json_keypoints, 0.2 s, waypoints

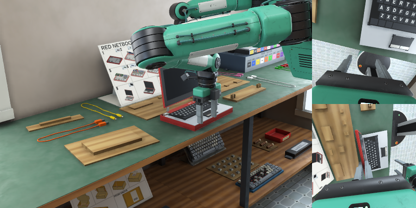R 603 119 212, -14 -1 -99, -99 -6 14, 6. L 369 254 63, -1 0 -100, 6 -100 0, 74. Base. Camera -464 1255 582, 70 -63 -34, -68 -74 -3
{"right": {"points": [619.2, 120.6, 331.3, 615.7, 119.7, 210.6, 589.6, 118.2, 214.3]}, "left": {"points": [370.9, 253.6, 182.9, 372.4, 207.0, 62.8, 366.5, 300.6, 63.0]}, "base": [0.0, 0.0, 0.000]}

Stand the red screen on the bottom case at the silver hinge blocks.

{"right": {"points": [621.6, 129.2, 330.2, 615.0, 128.6, 210.0, 595.3, 127.5, 212.7]}, "left": {"points": [369.6, 253.3, 183.0, 372.5, 206.0, 63.1, 366.5, 299.7, 62.8]}, "base": [0.1, 0.1, 0.000]}
